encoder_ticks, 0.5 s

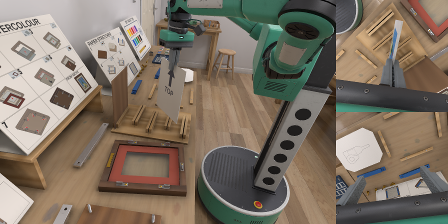R joints 114 14 -91 83 -68 98 -110, 578 8 1109, 0 0 -100, 0 100 0, 110. L joints -12 120 24 119 117 -84 -2, 450 395 1068, 4 5 -100, 63 77 6, 2. Torso joints 544. Base. Camera 253 1063 1316, 24 -81 -54, -94 -33 7
3343,2210,1014,2987,1278,3160,792,110,1913,3419,2321,3399,3378,1096,2026,2,544,0,0,2048

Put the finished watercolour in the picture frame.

3343,2210,1014,2987,1278,3161,792,110,1995,3433,2191,3352,3356,1060,2403,0,543,0,0,2048
